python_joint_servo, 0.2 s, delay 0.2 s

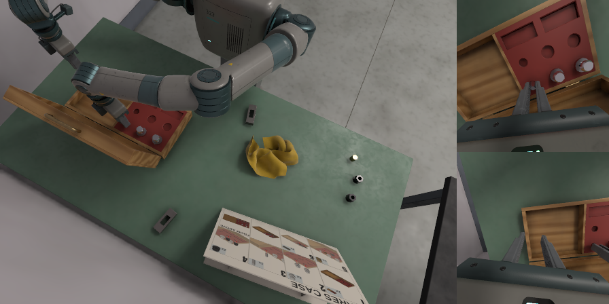R joints 101 71 -81 116 -78 106 -117, 482 -419 127, 0 0 -100, 26 97 0, 44. L joints 107 -10 -102 72 110 -81 64, 570 -193 65, 0 0 -100, 25 97 0, 15. Torso joints 559. Base. Camera 773 308 900, -32 -12 -94, -46 89 4
right.servo_j([1.763, 1.235, -1.414, 2.031, -1.357, 1.844, -2.046])
right.gripper.move(0.044)
left.servo_j([1.865, -0.177, -1.787, 1.261, 1.927, -1.410, 1.122])
left.gripper.move(0.015)
torso.move(0.559)
base.move(0.000, 0.000, 0.000)

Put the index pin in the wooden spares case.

left.servo_j([1.855, -0.178, -1.792, 1.262, 1.924, -1.407, 1.124])
left.gripper.move(0.000)
